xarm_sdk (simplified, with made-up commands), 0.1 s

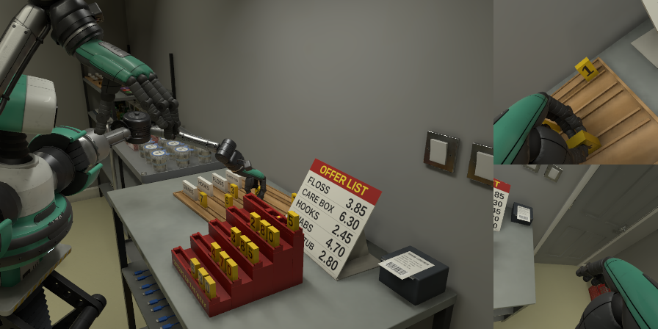R 455 -235 499, 0 0 -100, 100 0 0, 96, tips 15 -12 123, 21 106 124, 4 106 125, -13 107 122, -28 104 102. L 568 487 54, 0 1 -100, -76 -65 -1, 10, tips 15 -34 124, 24 -59 126, 7 -58 125, -10 -40 63, -21 -39 58. Base. Camera 698 -833 660, -11 93 -34, 99 11 -1
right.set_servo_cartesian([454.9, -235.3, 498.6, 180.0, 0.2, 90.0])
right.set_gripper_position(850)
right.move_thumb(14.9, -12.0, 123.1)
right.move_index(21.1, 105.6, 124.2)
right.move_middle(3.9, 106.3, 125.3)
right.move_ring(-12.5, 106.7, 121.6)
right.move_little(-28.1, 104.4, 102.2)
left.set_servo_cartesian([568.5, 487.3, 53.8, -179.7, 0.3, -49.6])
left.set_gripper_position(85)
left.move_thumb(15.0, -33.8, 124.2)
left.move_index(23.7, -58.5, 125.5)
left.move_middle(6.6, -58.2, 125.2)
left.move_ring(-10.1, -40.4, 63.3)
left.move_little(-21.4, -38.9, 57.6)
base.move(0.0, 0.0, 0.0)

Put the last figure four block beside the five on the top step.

right.set_servo_cartesian([454.8, -235.3, 498.7, 180.0, 0.2, 90.0])
left.set_servo_cartesian([568.7, 487.3, 60.4, -179.7, 0.3, -49.6])
left.set_gripper_position(0)
left.move_thumb(16.8, -48.0, 119.8)
left.move_index(22.7, -50.5, 122.5)
left.move_middle(5.6, -50.2, 122.2)
left.move_ring(-10.1, -40.4, 60.3)
left.move_little(-20.4, -39.9, 54.6)
